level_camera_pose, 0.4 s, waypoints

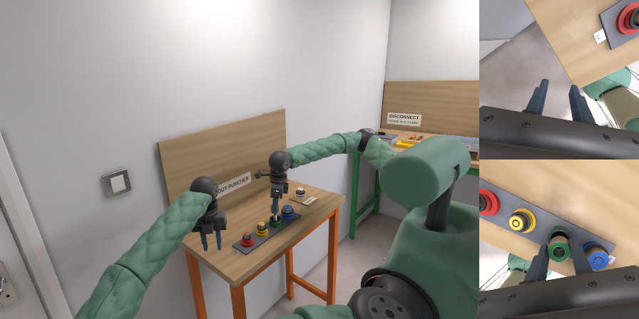R 98 582 1009, -14 99 3, 15 -1 99, 34. L -140 567 760, 0 100 0, 100 0 -1, 35. Base. Camera 673, -3 33 94, 100 9 0
R525646502486599503515499599034 L465642440500600500600500499035 B500500500

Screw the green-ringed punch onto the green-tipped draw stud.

R525646502486599503515499599024
